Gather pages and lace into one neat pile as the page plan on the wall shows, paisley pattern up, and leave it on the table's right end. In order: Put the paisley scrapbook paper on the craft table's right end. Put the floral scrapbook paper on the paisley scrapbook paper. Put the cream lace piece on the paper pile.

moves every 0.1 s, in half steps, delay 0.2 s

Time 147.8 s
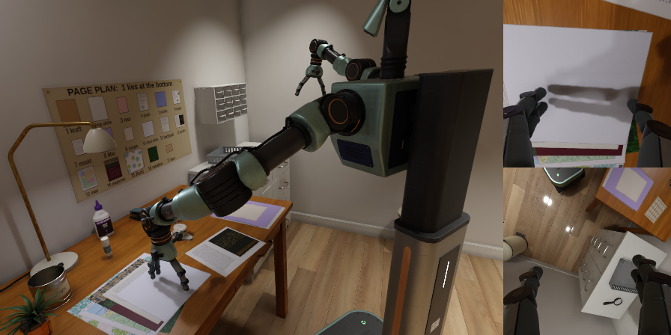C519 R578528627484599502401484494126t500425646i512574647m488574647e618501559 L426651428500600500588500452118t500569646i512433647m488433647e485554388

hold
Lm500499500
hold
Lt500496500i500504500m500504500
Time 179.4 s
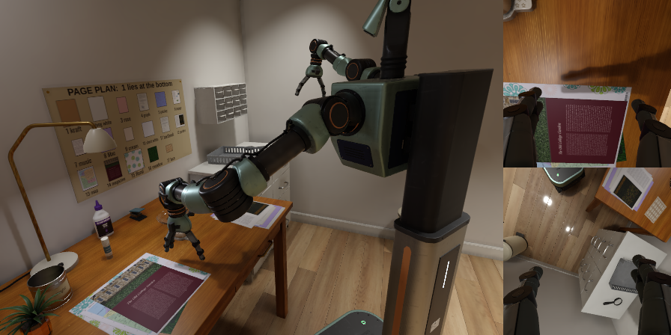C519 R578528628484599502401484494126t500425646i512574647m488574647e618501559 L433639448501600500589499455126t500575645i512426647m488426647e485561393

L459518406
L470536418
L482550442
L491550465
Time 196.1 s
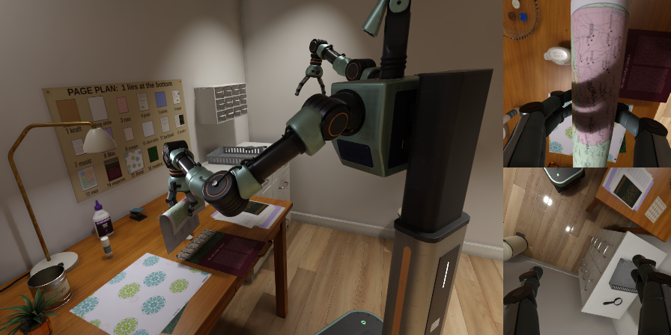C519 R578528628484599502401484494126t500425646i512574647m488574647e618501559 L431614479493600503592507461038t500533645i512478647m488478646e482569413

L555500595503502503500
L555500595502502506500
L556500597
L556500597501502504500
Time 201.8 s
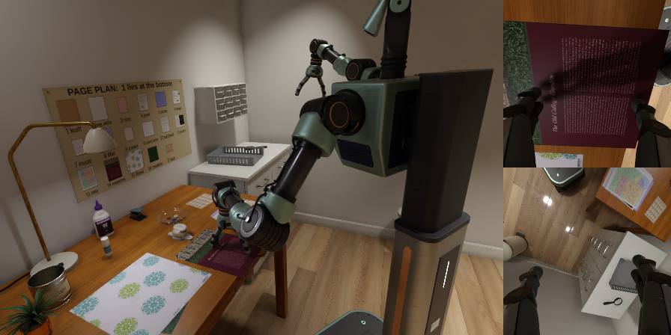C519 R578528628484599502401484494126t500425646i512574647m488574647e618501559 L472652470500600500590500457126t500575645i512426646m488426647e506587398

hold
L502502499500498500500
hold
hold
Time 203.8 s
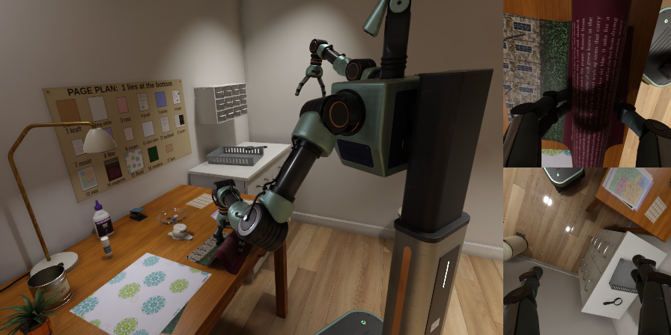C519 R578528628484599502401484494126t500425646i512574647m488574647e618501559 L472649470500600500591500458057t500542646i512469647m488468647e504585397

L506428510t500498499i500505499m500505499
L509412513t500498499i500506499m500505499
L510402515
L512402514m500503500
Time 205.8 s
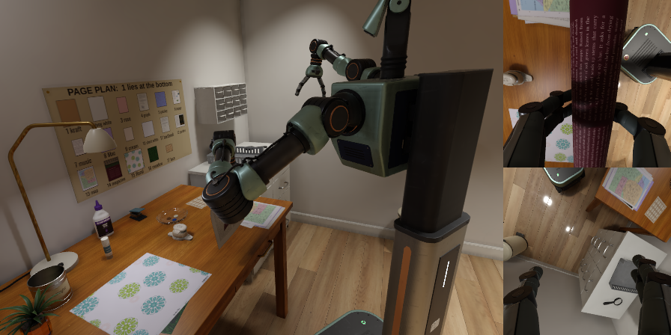C519 R578528628484599502401484494126t500425646i512574647m488574647e618501559 L476607477500600500591500458038t500532646i512477647m488478646e485566399

Lm500501501
hold
Li500501500m500501500
L502498499t500499500m500501500
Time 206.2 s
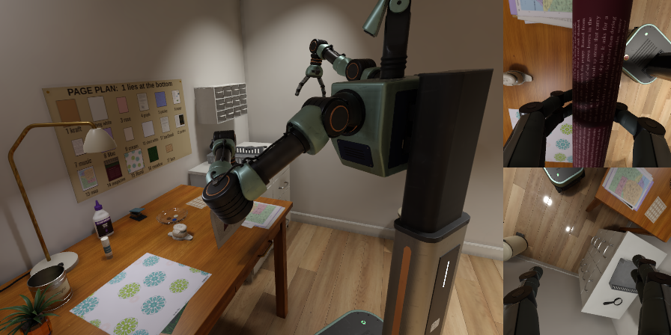C519 R578528628484599502401484494126t500425646i512574647m488574647e618501559 L476607477500600500591500458037t500532646i512478647m488478647e485566399

L495498507
L482498516500500503500i500501500m500501500
L437500519501502504500
L388502519502502506500t500499500i500501500
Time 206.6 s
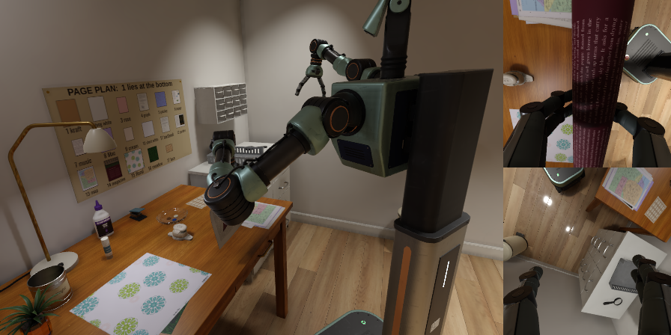C519 R578528628484599502401484494126t500425646i512574647m488574647e618501559 L475607478500600500591500458036t500532646i512479647m488479647e486567400

L358502537504500507500m500501500
L354502564504500507500
L391502601504500507500i500501500
L432502636502502509500t500499500m500501500
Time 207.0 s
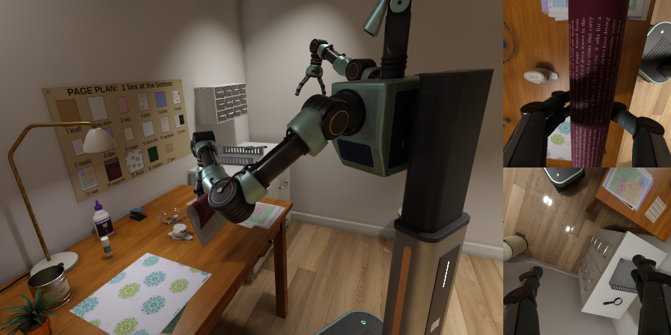C519 R578528627484599502401484494126t500425646i512574647m488574647e618501559 L451608485496600502590504458034t500531646i512480647m488479647e486573411

L500500660502502509500
L562498668503502510500i500501500
L602498660505502512500t500499500m500501500
L614498637503500510500
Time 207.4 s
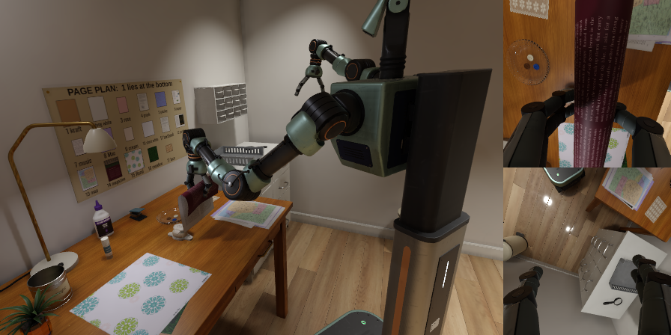C519 R578528628484599502401484494126t500425646i512574647m488574647e618501559 L441609513493600504590507457033t500530646i512480647m488480647e491579448

L600500620505500509500i500501500
L571502605504500507500t500499500m500501500
L546510595502502506500
L534522586503502503500i500501500
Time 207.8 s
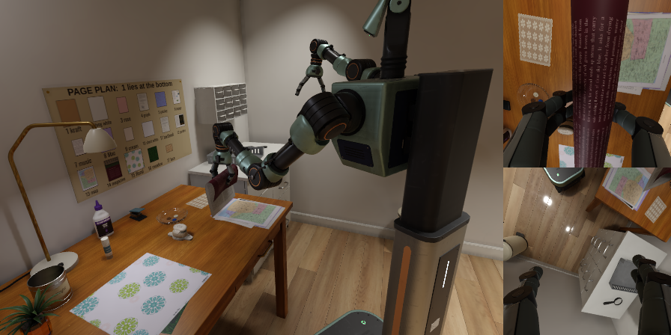C519 R579528628484599502401484494126t500425646i512574647m488574647e618501559 L462610541487599506589515457032t500530646i512481647m488481647e509581473

L541540549502500499500m500501500
L558560503498500494500t500499500
L569574470497500490500
L570576462495500488500i500501500m500501500
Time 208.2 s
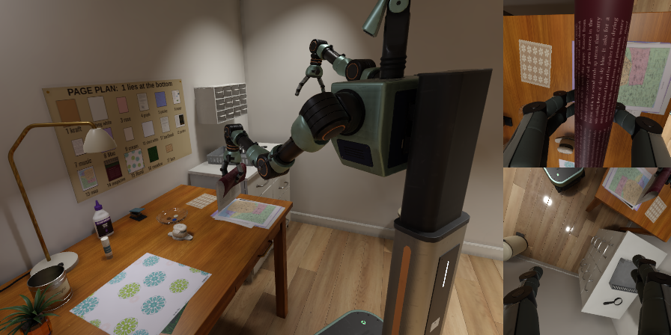C519 R578528628484599502401484494126t500425646i512574647m488574647e618501559 L471616555486599506589515456030t500529646i512482647m488482647e517575484

L564576464495500488500
L558574469495500488500t500499500
L549568474495500491500m500501500
L536554480496500493500i500501500
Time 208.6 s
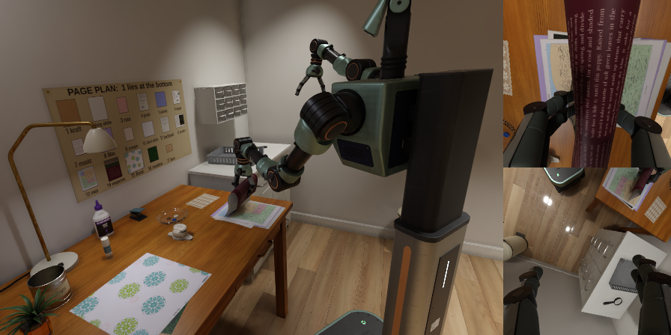C519 R578528628484599502401484494126t500425646i512574647m488574647e618501559 L485632549494600503589507456029t500528646i512483647m488482647e525585478

L527540485498500494500
L519528489499500496500t500499500
L510514494m500501500
L503504497499500498500i500501500
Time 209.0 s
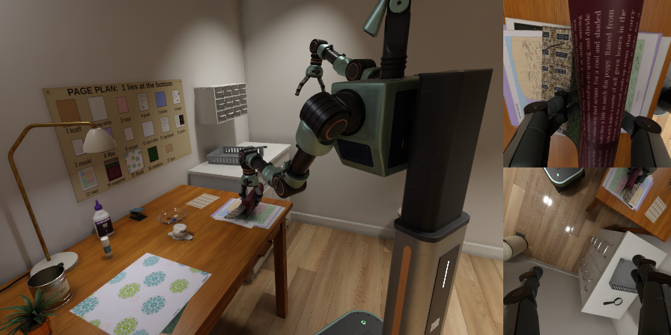C519 R578528628484599502401484494126t500425646i512574647m488574647e618501559 L492643545499600500590501456027t500528646i512483647m488483647e530590475

hold
Lt500499500
Lm500501500
hold
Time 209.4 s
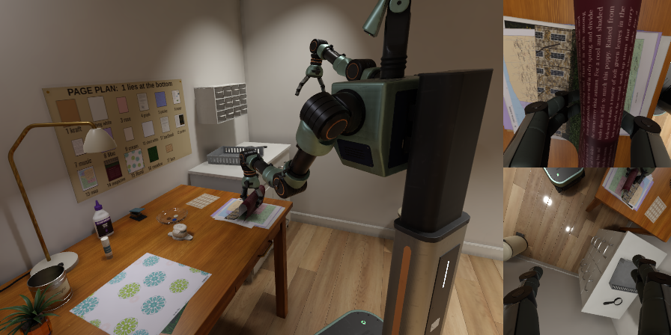C519 R578528628484599502401484494126t500425646i512574647m488574647e618501559 L493645545500600500590500456026t500527646i512484646m488484647e530590474

Li500501500
hold
L499496498t500499500m500501500
hold
L500498497
Li500501500m500501500
Lt500501501i500499501m500499501
L500496497t500515504i500482505m500482505
L500494497t500537503i500461504m500456504
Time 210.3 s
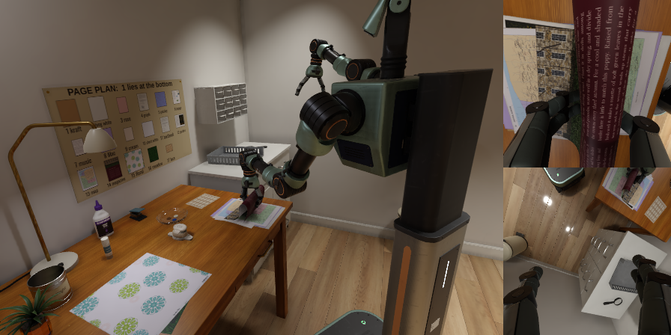C519 R578528628484599502401484494126t500425646i512574647m488574647e618501559 L492644545500600500590500456023t500525646i512485646m488485647e530590474

Lt500544499i500446499m500448499
L502490499i500458495m500460495
L502482499t500517496m500478495
L496474493500498500500i500491497m500491497
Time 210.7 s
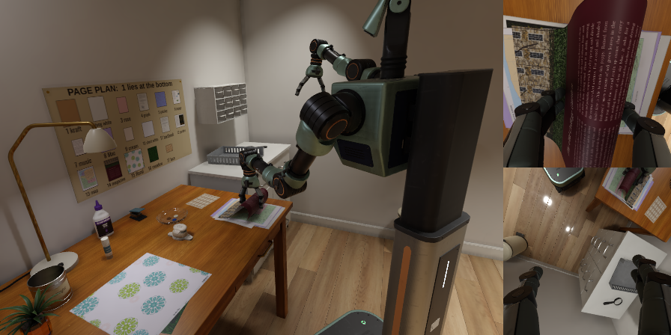C519 R578528628484599502401484494126t500425646i512574647m488574647e618501559 L492644545500600500590500456092t500558650i512450652m488448652e530590474

L485480473500492500500
L470486449500482500500
L456488424500474500500t500501499
L445486408500468500500
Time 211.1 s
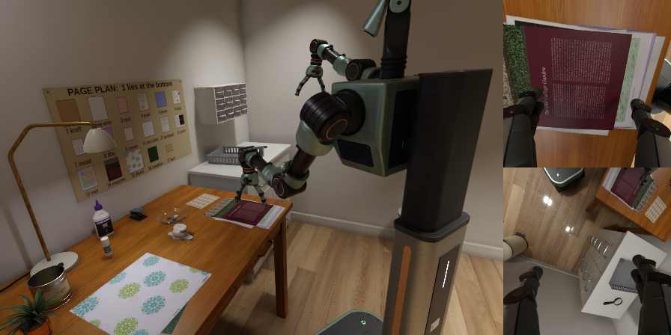C519 R579528628484599502401484494126t500425646i512574647m488574647e618501559 L491640543500600500591500458126t500574646i512426647m488427647e529590473

L441488400500466500500
L437492398500466500500
L437496398500464500500
L437500396500462500500
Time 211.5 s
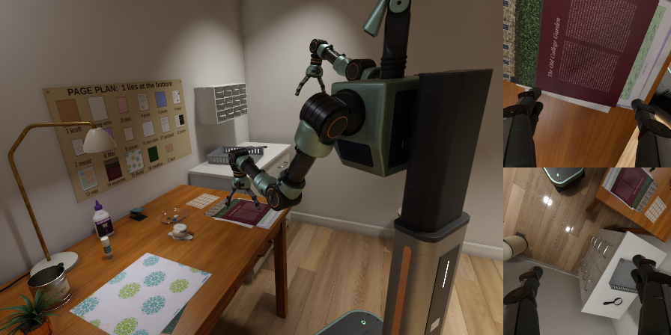C519 R578528628484599502401484494126t500425646i512574647m488574647e618501559 L481638526500600500597500478126t500575645i512426647m488426647e522596459

L440500399500464500500
L439500397500464500500
L437500396500464500500
L437502396500464500500
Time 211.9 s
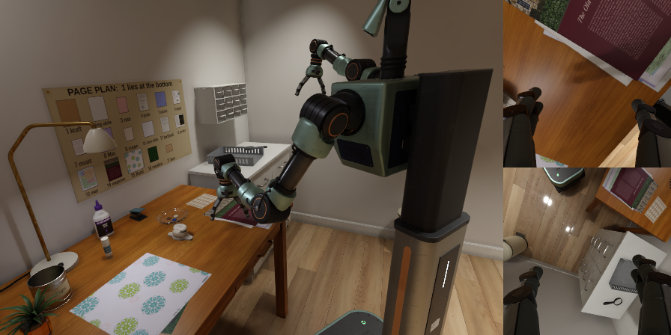C519 R578528628484599502401484494126t500425646i512574647m488574647e618501559 L468638505500600500600500503126t500575645i512426647m488426647e510596439

L439500400500464500500
L439500400500464500500
L440500399500464500500
L441500400500464500500
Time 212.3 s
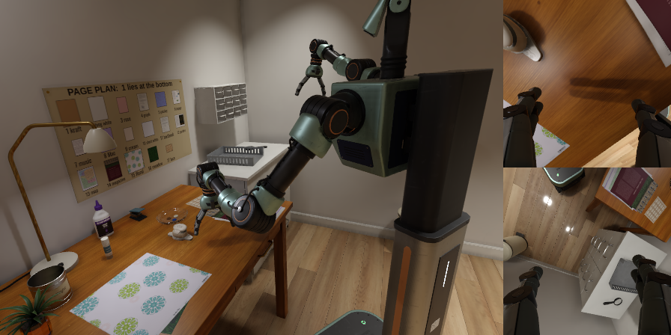C519 R578528628484599502401484494126t500425646i512574647m488574647e618501559 L454638484500600500596500529126t500575645i512426647m488426647e497587417

L439500397500464500500
L440500399500464500500
L442498397500464500500
L442498397500464500500
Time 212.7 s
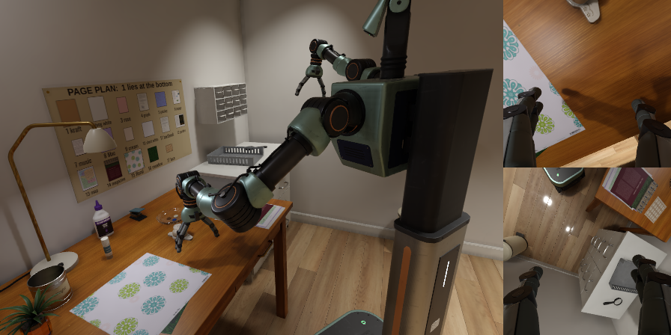C519 R578528628484599502401484494126t500425646i512574647m488574647e618501559 L442639463500600500585500553126t500575645i512426647m488426647e489571399

L440498399500466500500
L439500397498464501500
L440502396498464501500
L443508402500466500500
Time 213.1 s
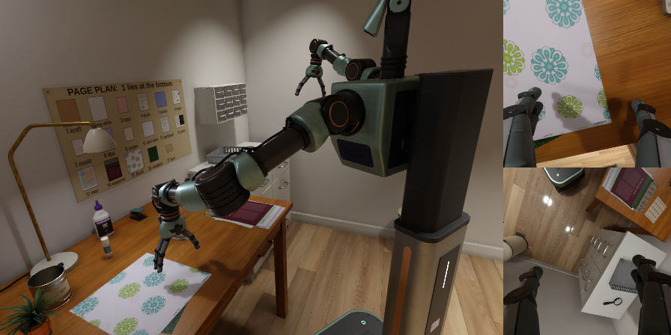C519 R578528628484599502401484494126t500425646i512574647m488574647e618501559 L429639443500600500569500573126t500575645i512426647m488426647e483554391

L451524415501472502500
L463542432498478501500
L478552456498488501500
L489550478498494501500
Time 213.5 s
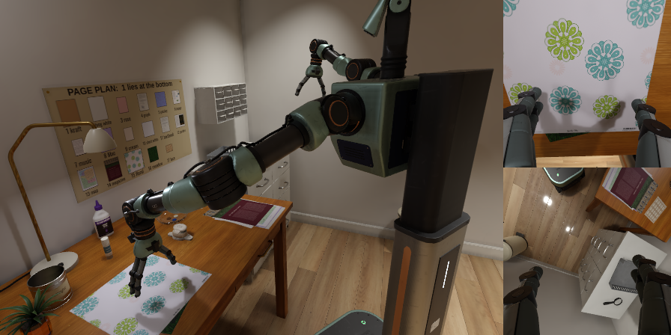C519 R578528628484599502401484494126t500425646i512574647m488574647e618501559 L416642423500600500550500587126t500575645i512426647m488426647e483553391

L497538490
L502522496
L503508497
hold
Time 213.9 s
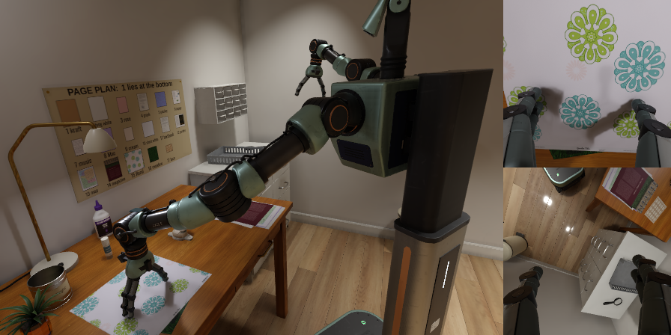C519 R578528628484599502401484494126t500425646i512574647m488574647e618501559 L412652416500600500544500590126t500575645i512426647m488426647e484564398

hold
hold
L503504500t500499501
L504506499502502499500
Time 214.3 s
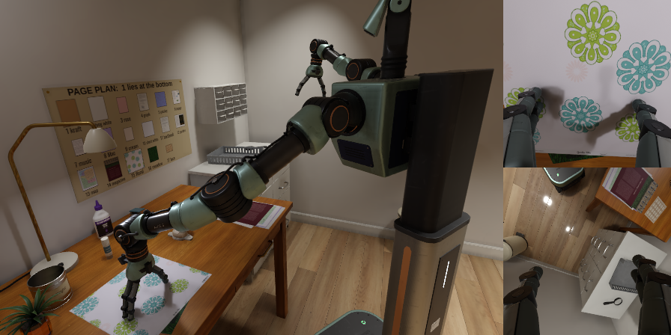C519 R578528628484599502401484494126t500425646i512574647m488574647e618501559 L412653416500600500544501590126t500576645i512426647m488426647e484565399

L506506498502506499500
L509506495500514500500
L512506490500526500500
L517506486500536500500
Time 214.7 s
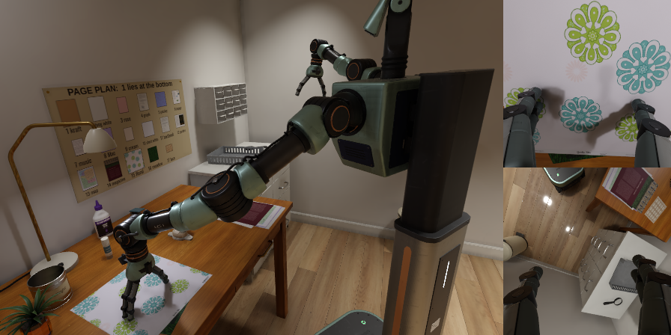C519 R579528628484599502401484494126t500425646i512574647m488574647e618501559 L413653416500600500546500589126t500575646i512426647m488426647e484565400

L520506483500544500500
L521506482500550500500
L524506482499554498500m500499500
L525506486499554498500t500498501
